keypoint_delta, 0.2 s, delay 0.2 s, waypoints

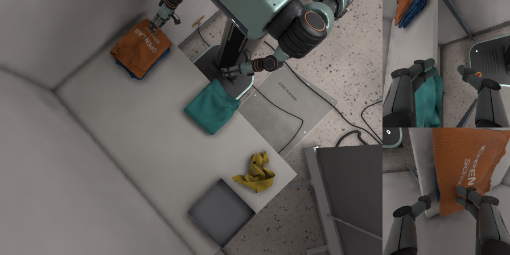R -159 1247 620, -48 83 -28, -56 -54 -63, 38, tips 0 -28 146, 12 27 147, -12 27 147. L 184 1277 414, -73 67 7, 62 62 49, 43, tips 0 31 146, 12 -30 147, -12 -30 146. Base. Camera 1322, 0 99 10, 100 0 0

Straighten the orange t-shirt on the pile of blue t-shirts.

R506492506497498497503502503t500502500i500499500m500499500 L500500499504502503498497499t500500500i500500500m500499501 B500500500
